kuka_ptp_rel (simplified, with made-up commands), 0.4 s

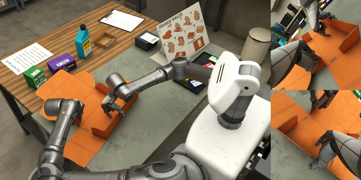R joints 58 30 -65 103 55 -89 61, 581 -21 37, -41 -13 -90, 86 28 -43, 49, tips 11 3 134, 17 90 137, 7 47 77, -11 43 69. L joints 59 47 -61 94 84 -53 -32, 698 130 66, 15 4 -99, -18 98 1, 0, tips 17 -42 134, 25 -54 136, 5 -55 135, -10 -54 130. Torso joints 712. Base. Camera -33 510 1087, 46 -51 -73, -75 -66 -1

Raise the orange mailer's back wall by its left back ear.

R: GRIP(61.1)
R: SET_thumb({thumb_x -0.8, thumb_y -27.5, thumb_z -1.8})
R: SET_index({index_x -1.1, index_y 24.1, index_z -1.5})
R: SET_middle({middle_x 0.0, middle_y 0.0, middle_z 4.4})
R: SET_ring({ring_x 0.0, ring_y 0.0, ring_z 3.0})
L: PTP_REL {A1 -6.14, A2 3.09, A3 -1.71, A4 11.80, A5 -21.63, A6 6.33, A7 10.13}
L: SET_thumb({thumb_x -1.0, thumb_y 0.2, thumb_z 0.1})
L: SET_middle({middle_x -0.6, middle_y -1.3, middle_z 0.1})
L: SET_ring({ring_x -0.8, ring_y -1.1, ring_z 0.3})
